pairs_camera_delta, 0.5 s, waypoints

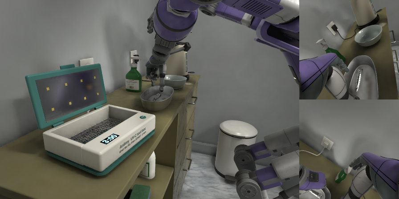R 56 -281 849, -2 95 30, -94 -12 31, 96, tips 15 -12 123, 21 106 124, 4 106 125, -13 107 122. L 30 -56 849, -2 95 30, 36 29 -89, 48, tips 15 -4 125, 15 -90 125, 6 -44 74, -10 -40 66. Camera 991, 2 -95 -30

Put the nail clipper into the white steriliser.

R: position x=+0 y=+0 z=+0 | L: position x=+0 y=+41 z=+15 rotation rx=+0.0 ry=-0.5 rz=-0.2 grip=-1 index index_x=+0 index_y=+0 index_z=+0 middle middle_x=+0 middle_y=+0 middle_z=+0 ring ring_x=+0 ring_y=+0 ring_z=+0
